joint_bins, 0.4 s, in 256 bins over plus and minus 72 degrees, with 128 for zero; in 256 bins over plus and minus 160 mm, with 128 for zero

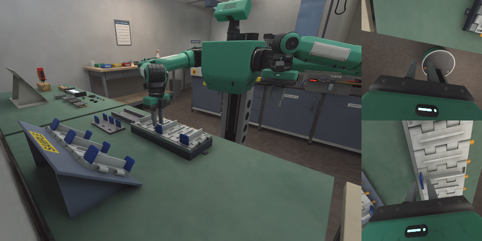R joints 82 12 -82 72 -100 94 -30, 673 -2 103, 0 0 -100, -100 1 0, 26. L joints 94 80 -80 128 -81 100 50, 417 379 210, 0 -1 -100, 1 -100 1, 26. Torso joints 600. Base. Camera 1155 556 409, -69 -61 -38, -66 75 0

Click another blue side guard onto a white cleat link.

132 143 131 133 132 132 118 60 128 128 128 128 128 128 128 61 128 128 128 128
